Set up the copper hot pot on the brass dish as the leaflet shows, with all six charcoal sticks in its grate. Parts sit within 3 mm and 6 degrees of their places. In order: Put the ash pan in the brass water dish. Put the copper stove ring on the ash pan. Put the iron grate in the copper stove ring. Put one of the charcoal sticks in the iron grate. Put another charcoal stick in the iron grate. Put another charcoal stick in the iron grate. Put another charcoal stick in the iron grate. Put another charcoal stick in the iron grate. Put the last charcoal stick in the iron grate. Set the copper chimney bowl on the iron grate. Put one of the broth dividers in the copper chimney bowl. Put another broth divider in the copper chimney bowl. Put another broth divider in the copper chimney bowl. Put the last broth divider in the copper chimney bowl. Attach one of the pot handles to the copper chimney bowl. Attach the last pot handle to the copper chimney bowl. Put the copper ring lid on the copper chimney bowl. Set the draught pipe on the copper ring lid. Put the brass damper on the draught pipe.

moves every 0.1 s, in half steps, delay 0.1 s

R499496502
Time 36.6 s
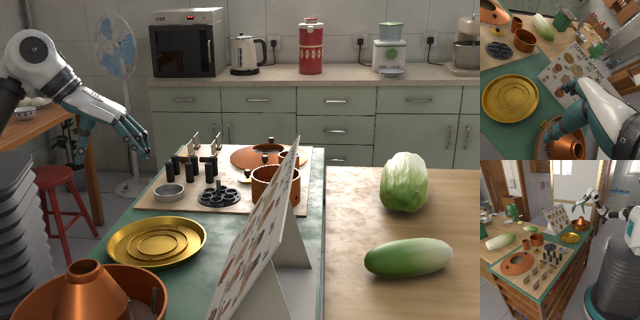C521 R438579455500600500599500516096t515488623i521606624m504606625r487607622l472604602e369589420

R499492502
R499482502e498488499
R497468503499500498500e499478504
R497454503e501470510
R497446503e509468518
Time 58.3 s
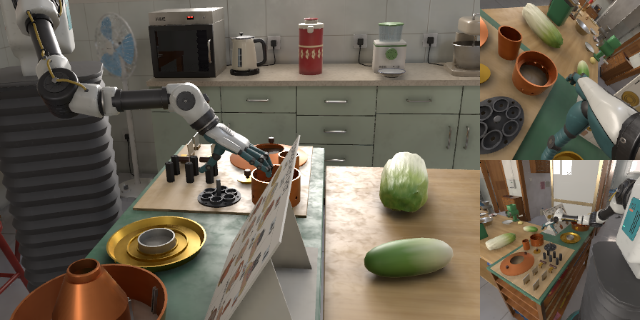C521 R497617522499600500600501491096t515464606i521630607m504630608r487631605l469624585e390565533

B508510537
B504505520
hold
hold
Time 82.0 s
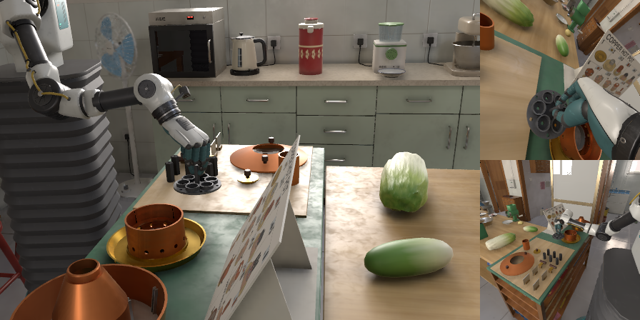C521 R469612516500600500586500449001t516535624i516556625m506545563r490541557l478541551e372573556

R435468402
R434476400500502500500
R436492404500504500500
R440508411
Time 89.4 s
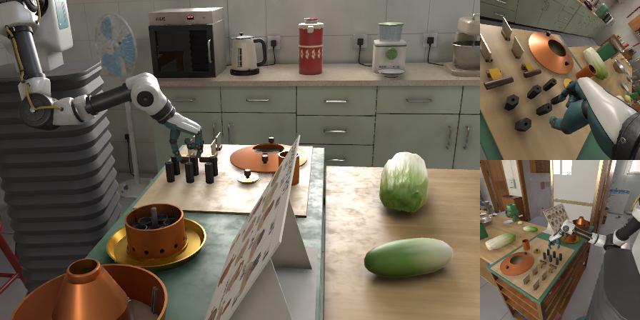C521 R459622568500600500594500535025t515519624i515575625m507544574r490540566l479539560e359586569

hold
R496518514t500505500i500495500
R494540523
R491546521i500495500
R496530509500502500500t500503500i500495500
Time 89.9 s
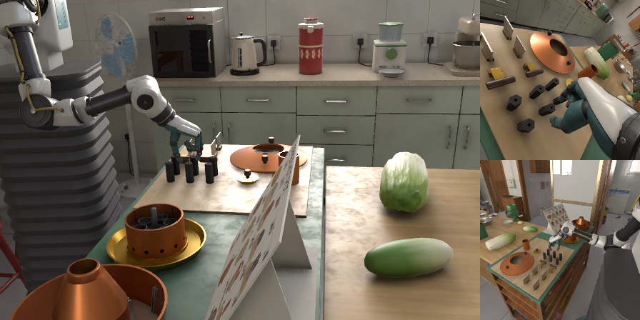C521 R458625570500600500594500535020t515523624i515571625m507544574r490540566l479539560e359587572

R499514502t500503500i500495500
Ri500495500
Rt500503500i500495500
Rt499503500i500495500
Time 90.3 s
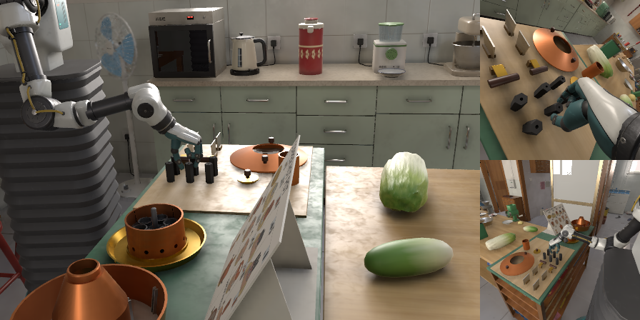C521 R458630571500600500594500534014t516526624i515566625m507544574r490540566l479539560e358588574

Rt499503500i500495500
Rt500504500i501494500
Rt501510497i502489496m500500499r500500499l500500499
R498496501t503522493i504478491m500500497r500500497l501500497
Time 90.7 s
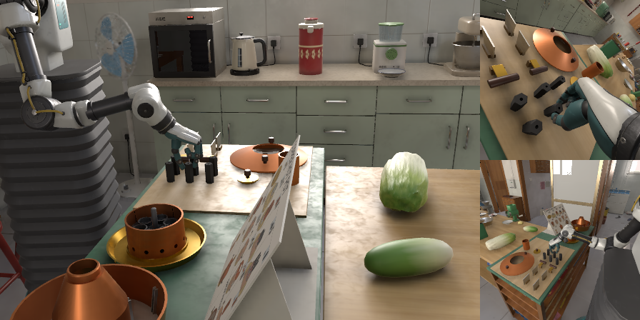C521 R458630571500600500594500534010t515528624i515562626m507544574r490540566l479539560e358588574

R498492501t504531487i506470485
R499484498i505472486m500500497r500500497l501501497
R499468490500506500500t504532487i506470485m500500497r500500497l501500497
R499454473500512500500i506470485m500500497r500500497l501500498
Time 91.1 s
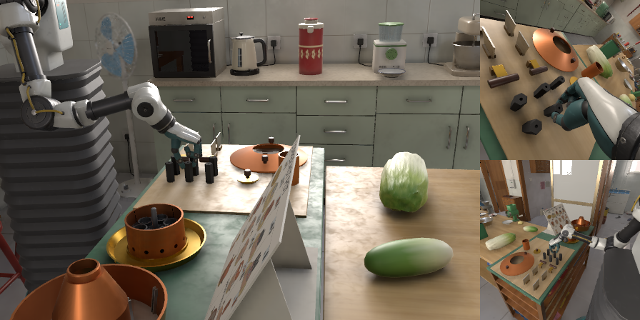C521 R458629571500600500594500534007t515530624i516560625m507544571r490540563l479539557e358588573

R500438448500524500500m500500497r500500497l500500498
R498430426500532500500
R499426409500536500500t504531487m500500497r500501497l500500498
R500430402500538500500
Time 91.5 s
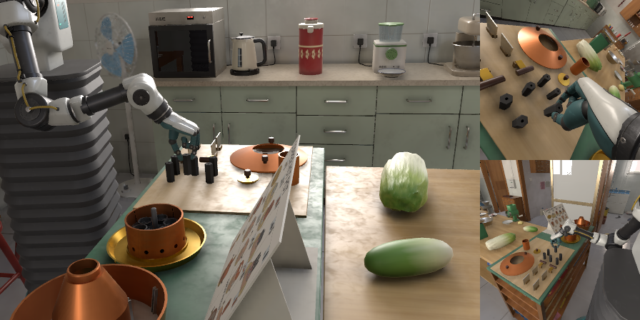C521 R458619562500600500598500521007t515530624i516560625m507544568r491540559l479539554e357584565

R500434398500538500500m500500497l500501498
R499440394500538500500
R498448390500538500500m500501497r499501499
R499454386500538500500
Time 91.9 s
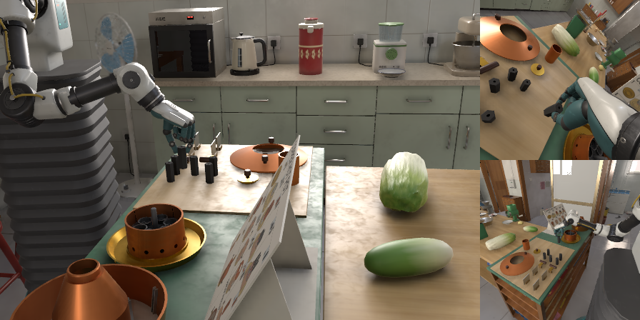C521 R458607543500600501600500497007t515530624i516560625m507544565r491540557l479540552e356575550

R499460384498538501500r499501499l500501499
R498468382498540501500
R496478383498540501500
R496484383498540499500r500502499l500501500
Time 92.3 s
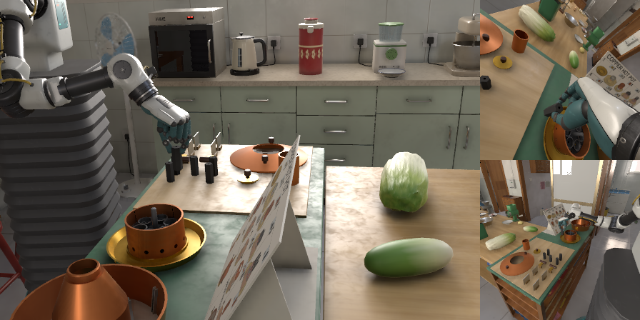C521 R458600520500600501596500472008t515530624i516560625m507545563r490541556l478541551e356565540

R496494381498540501500
R492504384498540501500
R491516401498536501500
R491526424498528499500
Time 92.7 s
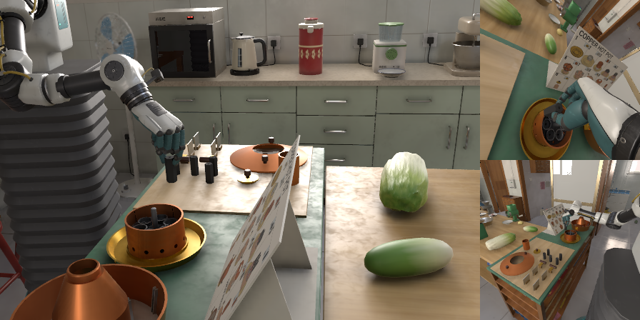C521 R457599497500600501585501447008t515530624i516560625m507545563r490543555l478542551e361560538

R494540458498516499500
R498550486
R499554502498502501500
R499546504
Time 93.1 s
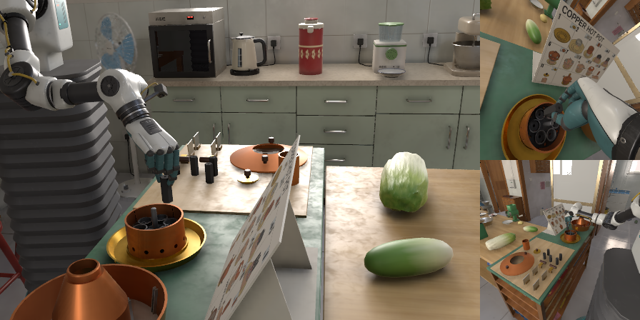C521 R456606486500600500577500437008t515530624i516560625m507545563r490543555l478542551e366561541

R499528502
hold
hold
hold
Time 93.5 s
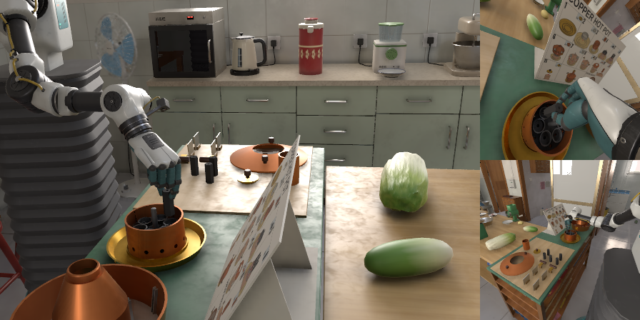C521 R457613486500600500577500437008t515530624i516560625m507545563r490543555l478542551e368564543

R497498503500504500500
R498504501499506498500
R498512501501506498500
R499520502
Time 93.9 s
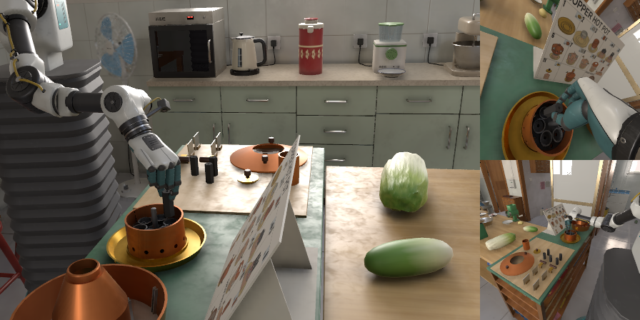C521 R457614486501600500576499435008t515530624i516560625m507545563r490543555l478542551e368564544

R499520502500502500500
R499518502
R499512502
R497508505
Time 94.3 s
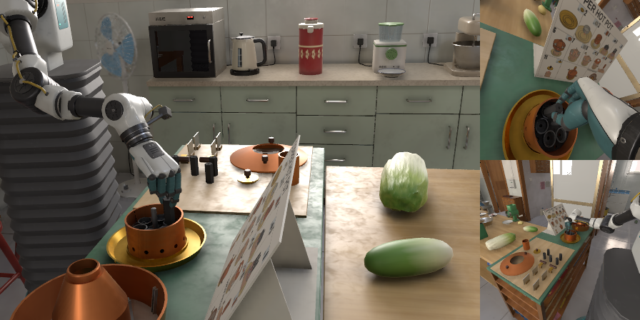C521 R457618486501600500575500434008t515530624i516560625m507545563r490543555l478542551e369565545

R497504505
hold
R499496502
hold
hold
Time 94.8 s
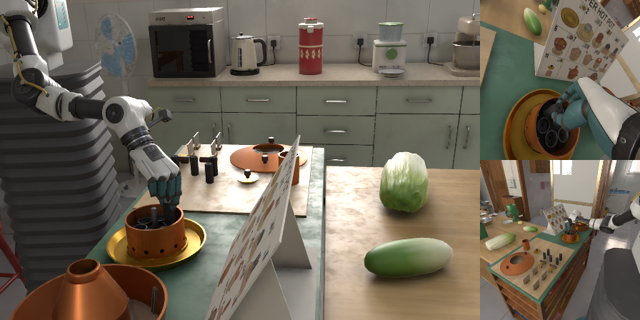C521 R457620486501600500575499434008t515530624i516560625m507545563r490543555l478542551e369566546

Rt502516495i502484494
Rt501500500i500499500
Rt500498500i500502500
Rt500496500i500504500
Rt500491500i500511500m500500502r500499502l500499501
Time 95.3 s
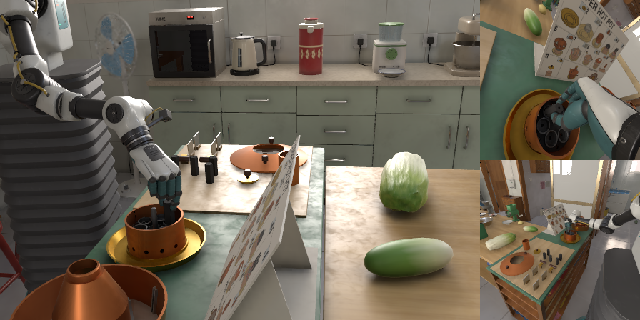C521 R457620486501600500575499434011t515527624i515562626m507545563r490543555l478542551e369566546

Rt500488500i500515500m500497504r500496503l501498505
Rt500493500i500510500m499499506r500499505l500499503
Rt500498500m499500506r500499504l501498505
Rm500500506r500500506l501499504
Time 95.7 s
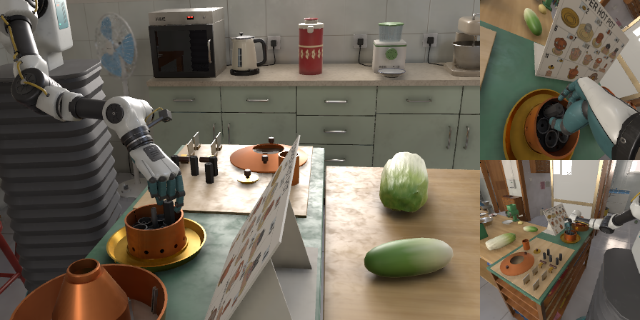C521 R457620486501600500575499434027t515517624i515575626m506543568r490541560l478541555e369566546

Rm500500505
R499486502m500500504r500500504
R499466502l500500502
R501446512500496500500
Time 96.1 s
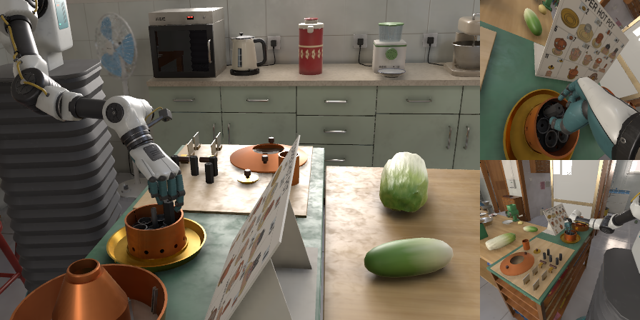C521 R457619486501600500575499434026t515518624i515575626m506543574r490540565l479539558e369566546

R505434532500486500500
R512434557500476500500
R517442582500466500500
R523454604500460500500
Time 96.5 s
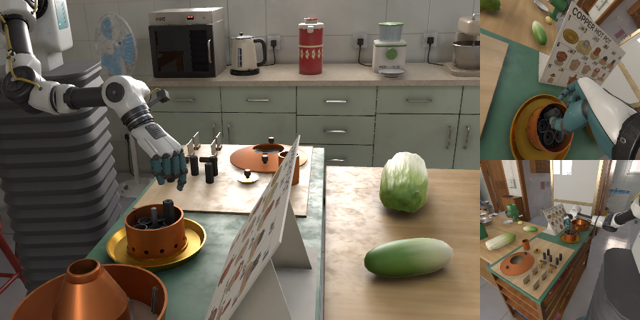C521 R458608493501600500581499442026t515518624i515575626m506544574r490540566l478539560e365564542

R526468613501458502500
R527480619502458501500
R528490621502458501500
R528500621500456500500
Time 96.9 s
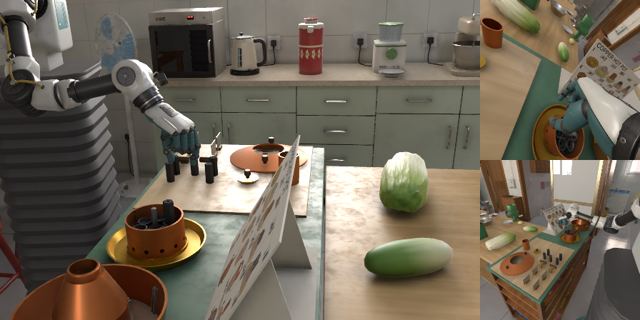C521 R463602514500600500594500466026t515518624i515575626m506544574r490540566l478539560e363566544

R525510620500456500500
R525518618500458500500
R523526618502458499500
R524534616502458499500
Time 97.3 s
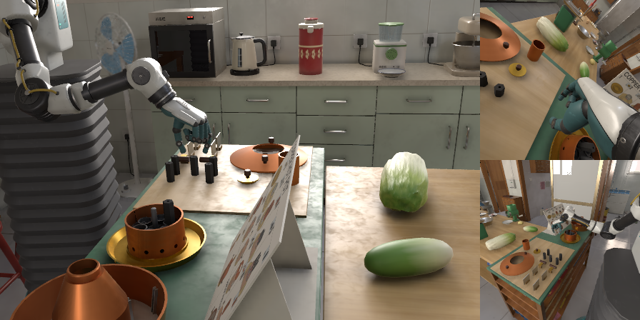C521 R468605536500600500600500493026t515518624i515575626m506544574r490540566l478539560e367573553

R522542608500458500500
R520550600500458500500
R515552589500460500500
R512550573500464500500
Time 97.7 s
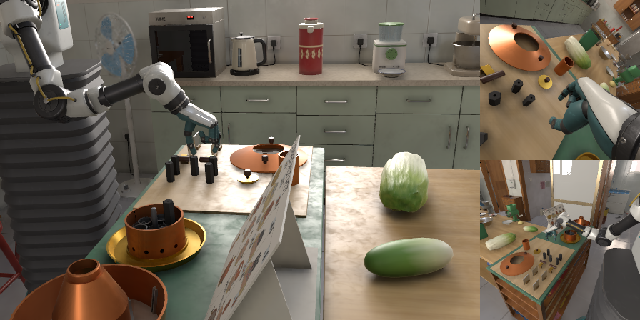C521 R472614556500600500598500520026t515518624i515575626m506544574r490540566l478539560e372579565

R507542554500472500500
R503526532500484500500
R500510516
R500500506499498498500
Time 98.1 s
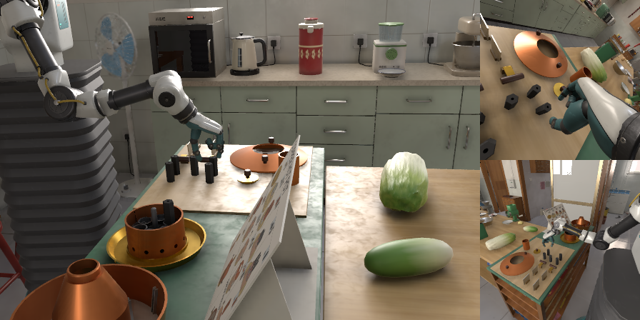C521 R474622565499600500593500536026t515518624i515575626m506544574r490540566l478539560e375581573

hold
hold
R493518512500502500500t500504500i500495500
R489540520500504500500
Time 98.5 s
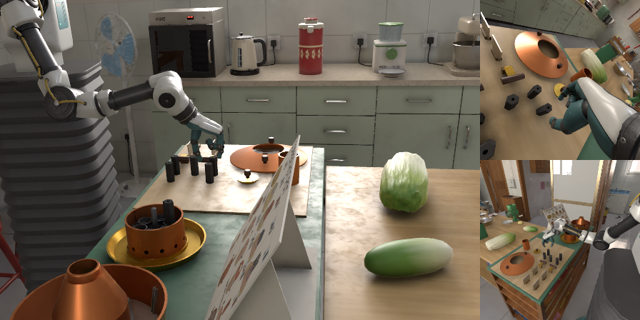C521 R474622566500600500593500537026t515518624i515575626m506544574r490540566l478539560e375581574

R489546520t500504500i500495500
R494530510500502500500t500503500i500495500
R497512503t500503500i500495500
Rt500503500i500495500
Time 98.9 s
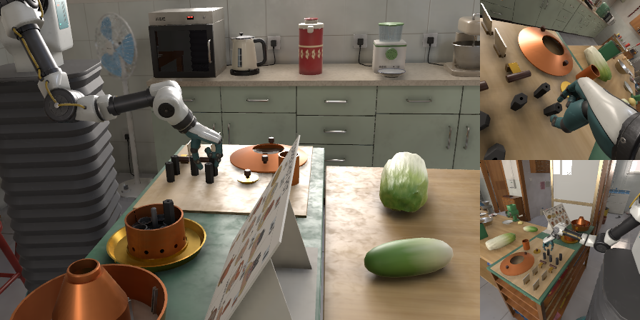C521 R473630568500600500594500535018t515523624i516569626m506544574r490540566l478539560e374583577

Rt500503500i500495500
Rt500504500i500495500
Ri500494500
Rt500498500i500494500
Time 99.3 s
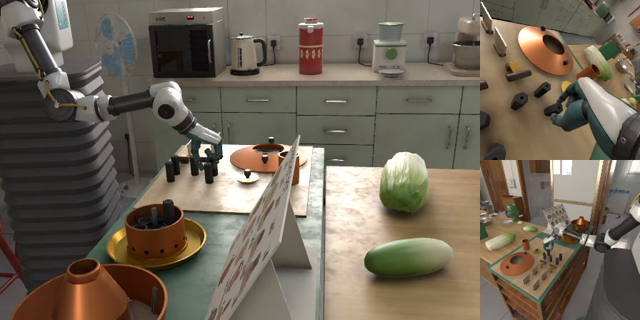C521 R473630568500600500594500535011t515527624i516563626m506544574r490540566l478539560e374583577

Rt499500500i500498499
Rt501513497i502488496m500500499r500500499l501500499
R499492502t503527492i504479491m500500497r500500497l501500497
R500484500500502500500t504534487i505472486
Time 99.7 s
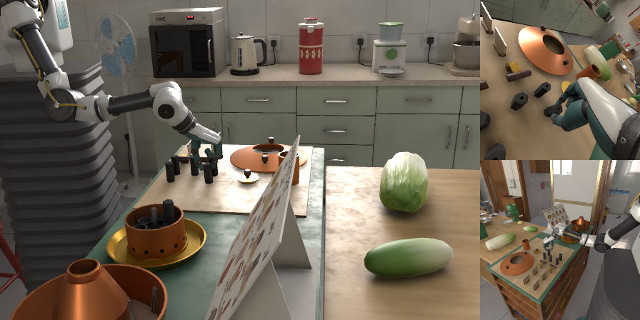C521 R473630568500600500594500535009t515527624i516559625m506544574r490540565l479539559e374583577

R497468490500508500500t504531487i505471485m500500497r500500497l501500497
R497454474500516500500t504531487i504469484m500500497r500500497l501500497
R489440447500524500500i505469485m500500497
R487430423500532500500m500500497r500500497l500500498
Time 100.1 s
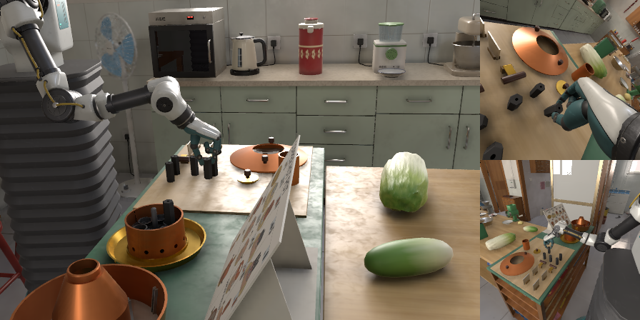C521 R472624565500600500596500529007t515529624i516559625m506544570r490540561l479539555e373583575

R482430407500534500500m500500497r500500497l500500498
R480434400498536501500
R477440394498534501500m500500497r500501498l500501498
R475444391500532500500
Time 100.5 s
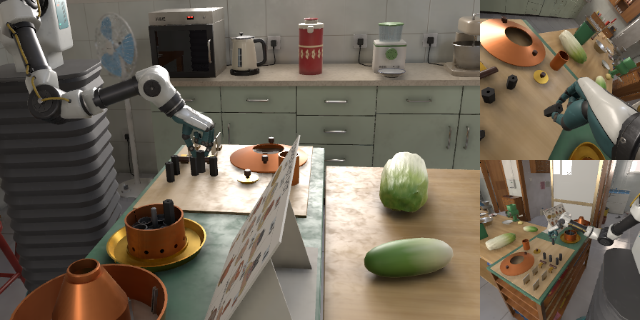C521 R469612547500600500600500506007t515530624i516560625m506544567r490540558l479539553e369579563

R473448389500530500500m500500497r500501498
R471454390500530500500
R469458388498530501500m500501498r499501499l500501499
R469462388500530500500
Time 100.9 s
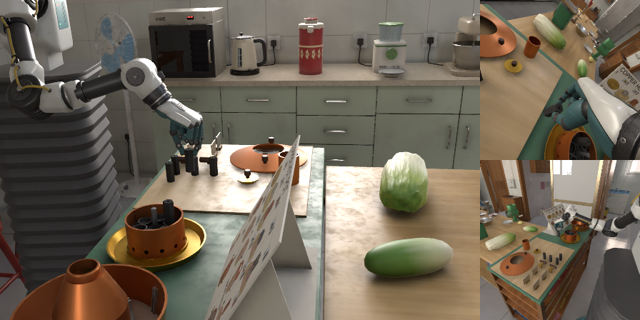C521 R465603526500600500599500486007t515530624i516560625m506544564r490541557l479540552e364570548

R466468385498530501500
R465474383500532500500r500502499
R463480384500532500500
R459486385500534500500
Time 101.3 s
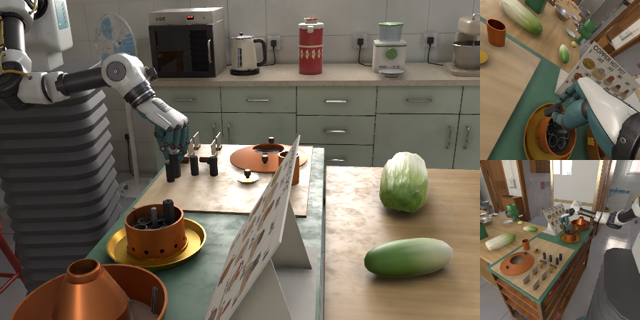C521 R459598503500600500594500467008t515530624i516560625m506545563r490543556l478541551e360560537

R456498388498536501500
R453510393498538501500
R456522411498536499500
R460530430498530499500
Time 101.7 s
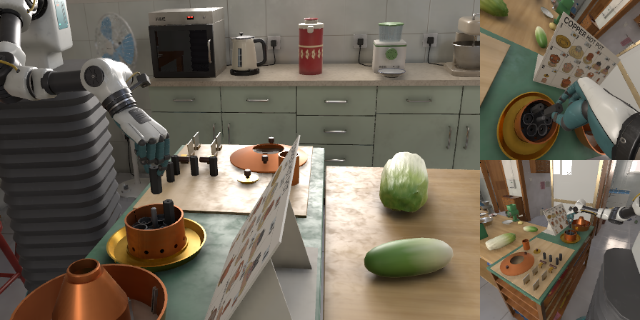C521 R451599482499600500584501445008t515530624i516560625m506545563r490543556l478541551e358554533

R475544463498518501500
R488554487
R499554502500502500500
R499546504
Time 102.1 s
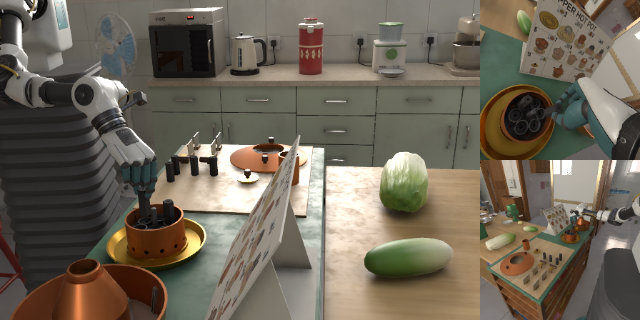C521 R446608474500600500577500437008t515530624i516560625m506545563r490543556l478541551e359555534

R499528504
hold
hold
hold
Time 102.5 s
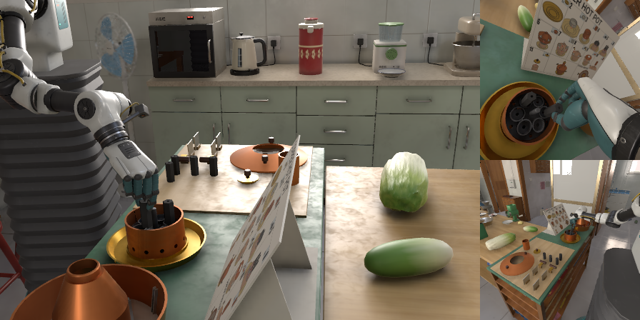C521 R447613475500600500577500436008t515530624i516560625m506545563r490543556l478541551e361559537

R501500504499502498500
R503506503501506498500
R503514503
R501518502t505531488
R499520502
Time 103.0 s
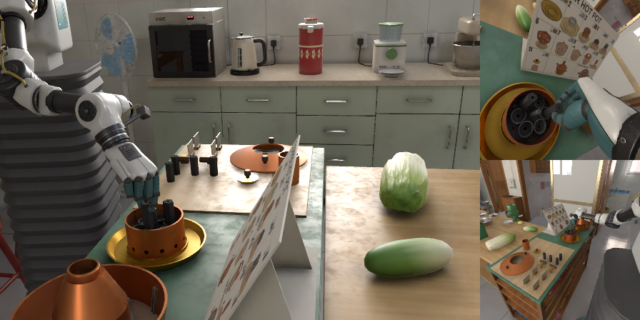C521 R447615475501600501575500434008t515530624i516560625m506545563r490543556l478541551e363559538

R499516502
R499510504
R497506503
hold
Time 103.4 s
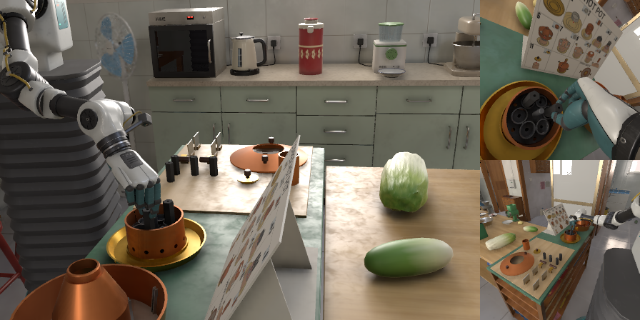C521 R447619475501600501575500434008t515530624i516560625m506545563r490543556l478541551e365561539

R497498503
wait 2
Rt503516495i503484494
Rt499500500i500499500
Rt500498500i500502500
Rt500496500i499504500
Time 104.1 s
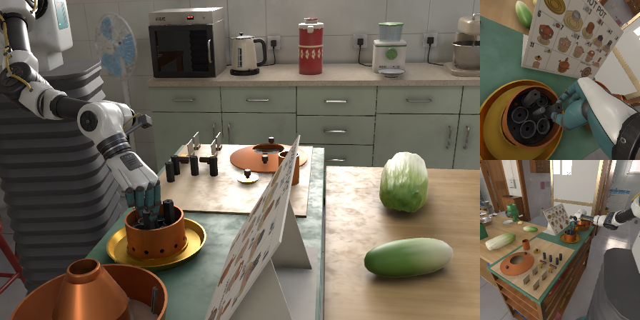C521 R447620475501600501575500434009t516529624i516560626m506545563r490543556l478541551e365561540

Rt500491499i499511499m500500502r500499502l500499501
Rt500488500i499515499m500500504r500496503l501497503
Rt500493500i500511500m500499505r500499505l501498505
Rt500498500i500504500m500498508r500499504l500499503
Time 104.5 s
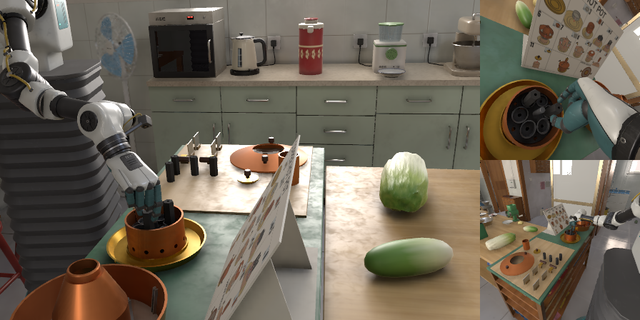C521 R447620475501600501575500434023t515520624i515571625m506545565r490542557l478540552e365561540

Rm500499507r500501505l500500502
Rt500501500m500500505r500499505l500500502
R499486504
R499466504m500500501r500500502
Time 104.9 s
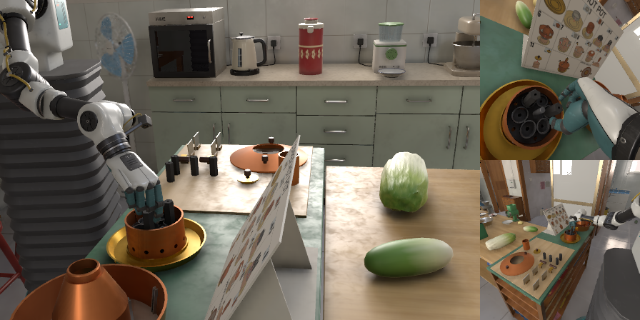C521 R447620475501600501575500434026t515518624i515575625m506543573r490541563l478539556e365561540

R502452514500496500500m500500501r500500501l501500502
R510448535500488500500
R520454565500478500500
R528458592499468498500l500500501
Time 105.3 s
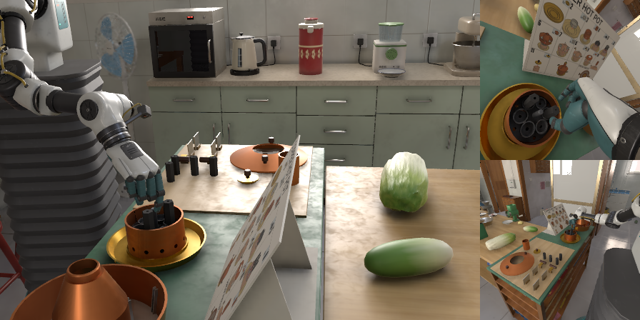C521 R448613477501600501577500437026t515518624i515575625m506544574r490540566l479539558e361559537

R529468610500462500500
R523476618500460500500
R518482624500460500500
R511488621500462500500
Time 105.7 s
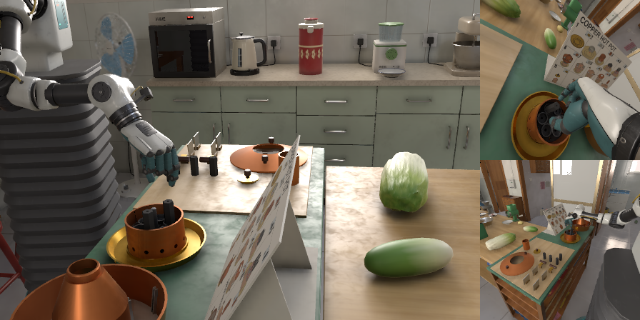C521 R453607496501600500590499456026t515518624i515575625m506544574r490540566l479539559e356560536

R505496621500462500500
R501502622500462500500
R495508624501462502500
R491512623501464502500
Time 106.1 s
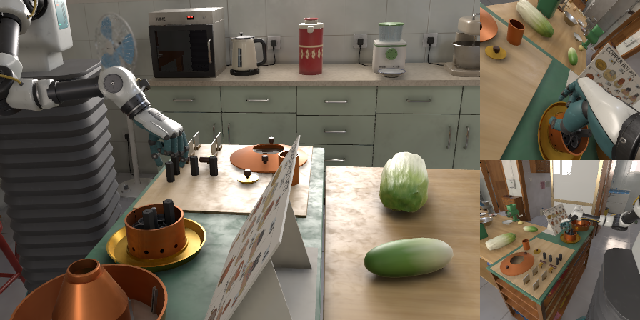C521 R455606518501600500598499479026t515518624i515575625m506544574r490540566l479539559e351563538

R486518620502464499500
R483524617502464499500
R479528616500464500500
R476532613500466500500
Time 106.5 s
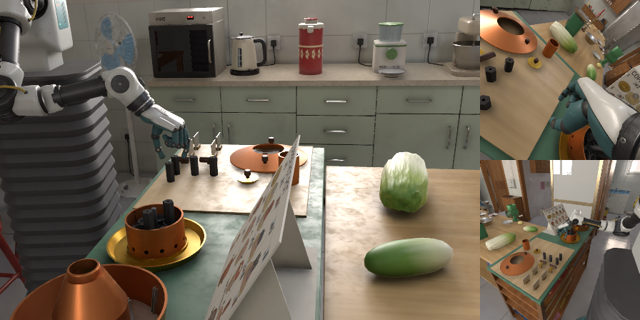C521 R452610541501600500600499503026t515518624i515575625m506544574r490540566l479539559e348571544

R471536610500466500500
R471540604500468500500
R472536587501472502500
R477530567500478500500
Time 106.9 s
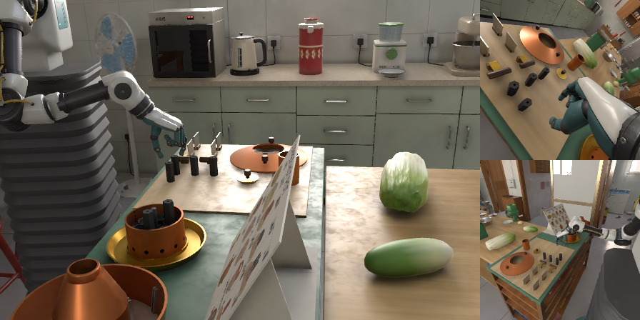C521 R447617561501600500597499525026t515518624i515575625m506544574r490540566l479539559e345581556

R485518542500486500500
hold
R500500506
hold
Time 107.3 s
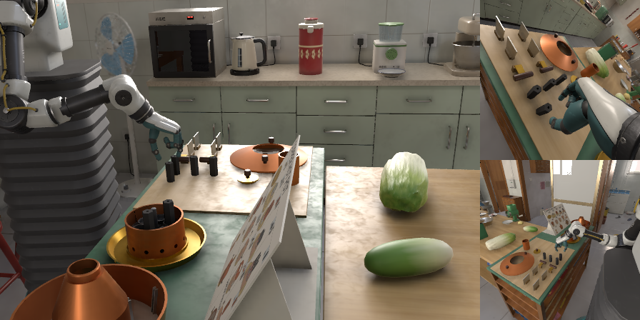C521 R444622571501600500594499535026t515518624i515575625m506544574r490540566l479539559e343585563

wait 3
R501498502
hold
hold
R497522513501500502500t500504500i500496500
R495542520
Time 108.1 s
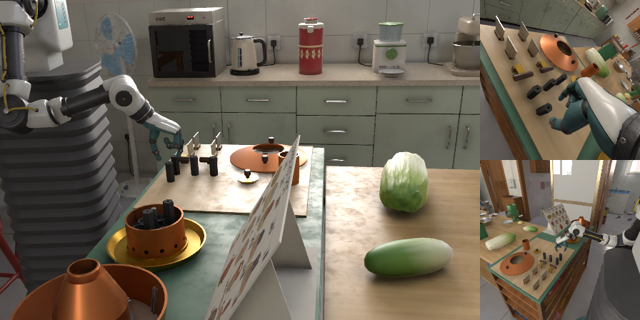C521 R444622571501600500594499535026t515518624i515575625m506544574r490540566l479539559e343585563

R493546521t500504500i500496500
R496532509498500501500t500504500i500496500
Ri500496500
R501504502t500503500i500496500
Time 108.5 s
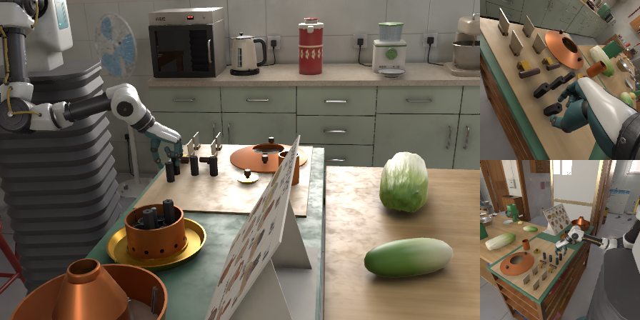C521 R443630573500600500594500535018t515523624i515570625m506544574r490540566l479539559e343588569

Rt500503500i500496500
Rt500503500i500495500
Rt499503500i500495500
Rt499504500i500495500
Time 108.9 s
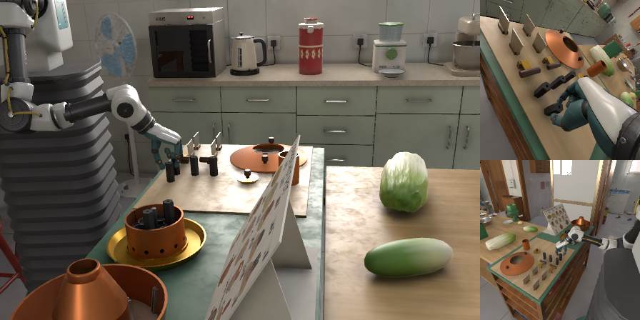C521 R443630573500600500594500535013t516527624i515565625m506544574r490540566l479539559e343588570

Rt500504500i501495500
R501496502t500499500i500499500
R501492502t501511497i502488496m500500499r500500499l500500499
R501484498t503523492i504477490m500500497r500500497l501500498
